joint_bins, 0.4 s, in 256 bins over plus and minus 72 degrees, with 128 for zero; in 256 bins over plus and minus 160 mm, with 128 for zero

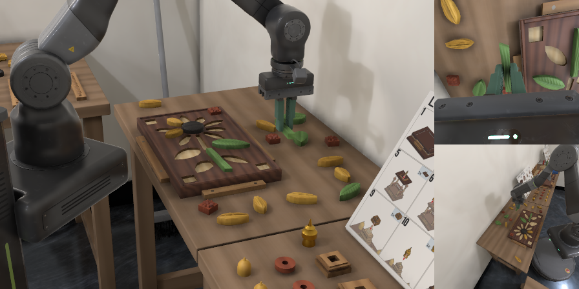R joints 45 43 86 -1 50 88, 373 -408 101, 0 -1 -100, -73 68 -1, 11. Torso joints 424. Camera -822 -928 679, 78 45 -44, 50 -86 0

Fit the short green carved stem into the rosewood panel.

114 114 156 128 114 141 18 128
